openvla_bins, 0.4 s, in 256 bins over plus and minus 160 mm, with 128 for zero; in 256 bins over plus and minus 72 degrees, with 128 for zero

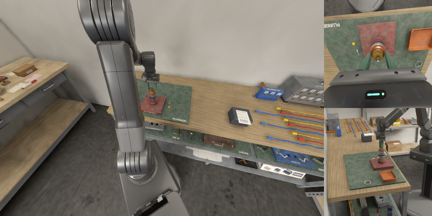R -73 -137 787, 0 63 77, -97 -17 14, 42. Base. Camera 708, 0 -63 -77

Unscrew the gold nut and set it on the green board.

128 128 128 128 128 128 30 128 128 128
